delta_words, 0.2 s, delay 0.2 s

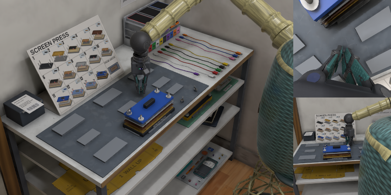R -29 1066 1522, 0 100 0, -100 0 -4, 11. Base. Camera 1107, 0 59 81, 100 0 0

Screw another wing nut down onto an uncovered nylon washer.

R right 25 up 59 near 29 ccw 41 close 11 B500500500
